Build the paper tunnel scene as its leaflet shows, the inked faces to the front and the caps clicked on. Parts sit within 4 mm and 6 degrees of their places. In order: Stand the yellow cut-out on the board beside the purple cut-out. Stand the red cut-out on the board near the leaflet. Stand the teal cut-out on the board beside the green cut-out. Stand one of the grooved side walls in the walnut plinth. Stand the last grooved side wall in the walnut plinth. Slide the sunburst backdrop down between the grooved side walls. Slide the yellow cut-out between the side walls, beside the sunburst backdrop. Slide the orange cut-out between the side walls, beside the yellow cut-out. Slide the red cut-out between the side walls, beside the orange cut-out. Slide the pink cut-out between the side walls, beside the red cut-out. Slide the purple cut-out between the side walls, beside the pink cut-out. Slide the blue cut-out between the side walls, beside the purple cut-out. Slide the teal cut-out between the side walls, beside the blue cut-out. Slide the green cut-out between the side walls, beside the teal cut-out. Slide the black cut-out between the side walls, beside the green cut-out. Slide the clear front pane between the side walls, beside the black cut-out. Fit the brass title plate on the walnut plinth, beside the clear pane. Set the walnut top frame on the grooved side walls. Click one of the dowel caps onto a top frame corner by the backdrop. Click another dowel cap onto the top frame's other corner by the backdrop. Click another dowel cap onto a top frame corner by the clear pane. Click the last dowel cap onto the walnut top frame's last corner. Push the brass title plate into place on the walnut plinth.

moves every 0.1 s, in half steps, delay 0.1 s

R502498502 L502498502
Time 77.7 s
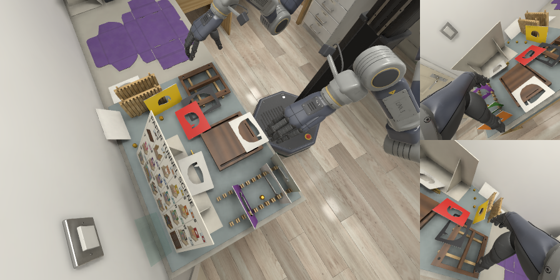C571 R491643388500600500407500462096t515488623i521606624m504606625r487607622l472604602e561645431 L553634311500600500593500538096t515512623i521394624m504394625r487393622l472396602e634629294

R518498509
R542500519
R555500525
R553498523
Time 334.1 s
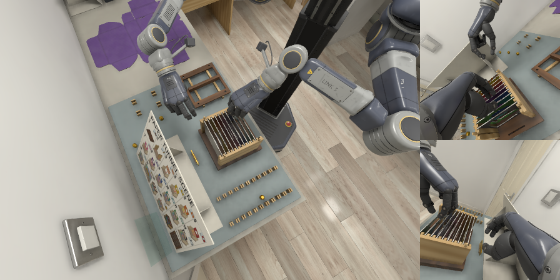C571 R478648332530592474520468407021t515529624i524565625m506565625r490540566l478539559e466618442 L519653334494600494593507536012t515467625i524440626m506440625r490459565l479461559e606610293

B512524432
B511522438
B509519447
B507515460
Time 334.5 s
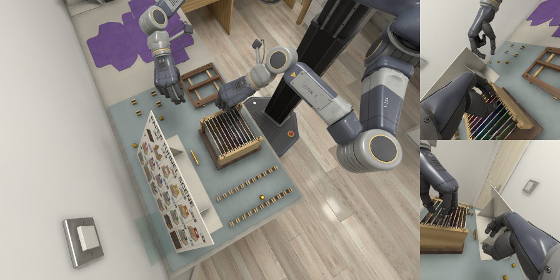C571 R469648346524592469501468405021t515529624i524565625m506565625r490540566l478539559e480618456 L510653340493600496598507517012t515467625i524440626m506440625r490459566l479461559e587610283

B504509475
B502504489
B500505488
B500510475
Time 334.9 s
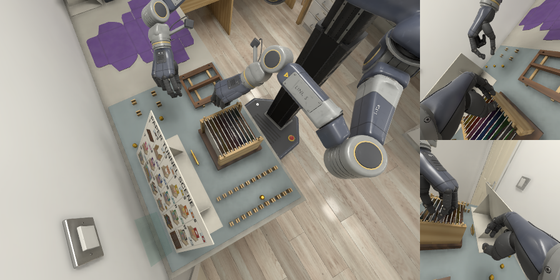C571 R467648351522592467495468405021t515529624i524565625m506565625r490540566l478539559e487618462 L507653342493600496599507511012t515467625i524440626m506440625r490459566l479461559e579610280

B500517459
B501522446
B502526437
B502528432
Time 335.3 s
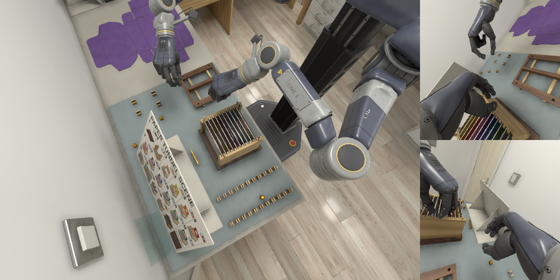C571 R466648363517592465482468407021t515529624i524565625m506565625r490540566l478539559e499618469 L505653349492600497600507497012t515467625i524440626m506440625r490459566l479461559e570610277

B501528432
B501526436
B501523444
B501518456
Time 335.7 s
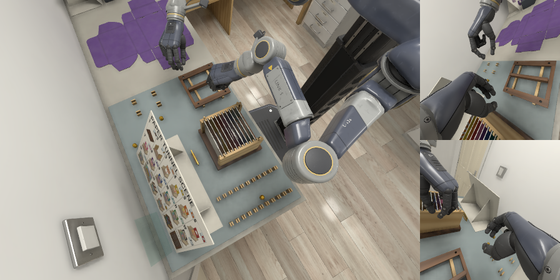C571 R469648380510592462464468412021t515529624i524565625m506565625r490540566l478539559e522618478 L504653359492600499597507478012t515467625i524440626m506440625r490459566l479461559e552610276

B501512471
B500505486
B499503490
B497507480
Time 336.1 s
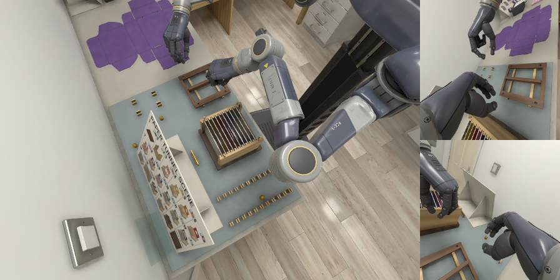C571 R470648386507592462458468415021t515529624i524565625m506565625r490540566l478539559e533618480 L504653362492600499595507470012t515467625i524440626m506440625r490459566l479461559e544610277

B494514463
B492520449
B491524439
B491526433
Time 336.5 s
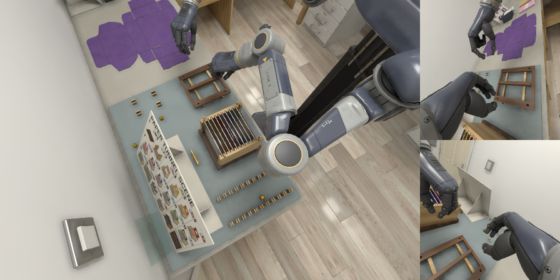C571 R477648398502592461448468421021t515529624i524565625m506565625r490540566l478539559e547618483 L507653370492600500591507459012t515467625i524440626m506440625r490459566l479461559e538610279

B491526431
B491525434
B492523440
B493519451
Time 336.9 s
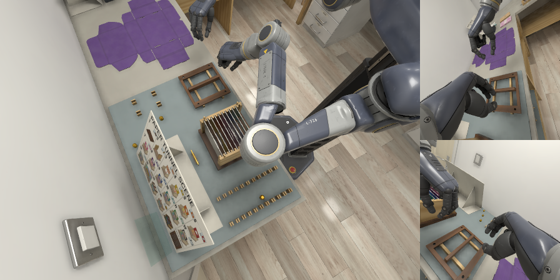C571 R490648415494592461433468433021t515529624i524565625m506565625r490540566l478539559e577618484 L514653381492600502581507441012t515467625i524440626m506440625r490459566l479461559e526610286

B495513465
B497507481
hold
hold
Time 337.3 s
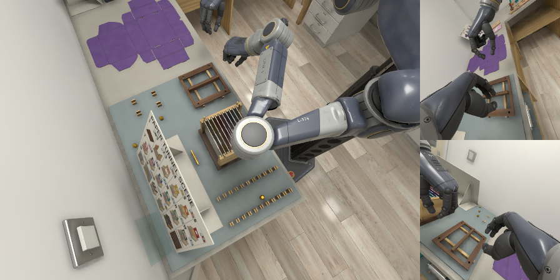C571 R498648421491592462427468440021t515529624i524565625m506565625r490540566l478539559e593618482 L519653385492600503575508434012t515467625i524440626m506440625r490459566l479461559e521610291

hold
hold
hold
hold
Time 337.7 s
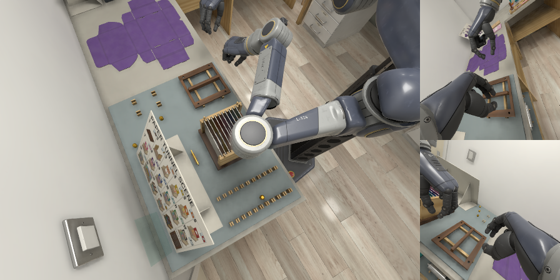C571 R497648421491592462427468440021t515529624i524565625m506565625r490540566l478539559e593618482 L518653386492600502575507434012t515467625i524440626m506440625r490459566l479461559e521610291

hold
hold
L493492473506492499500t500501500i500498500m500498500
L486486442514484500500
L476480413520478500500e537522398
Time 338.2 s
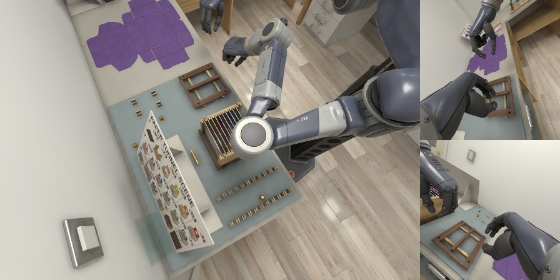C571 R497648422491592462427468440021t515529624i524565625m506565625r490540566l478539559e593618482 L518652384493600504576508436013t515467625i524439626m506439625r490459566l479461559e521611288

L471476393526474499500t500501500e559524376
L467474386528470497500
L467474384528468497500
L471478383526468497500e610546389
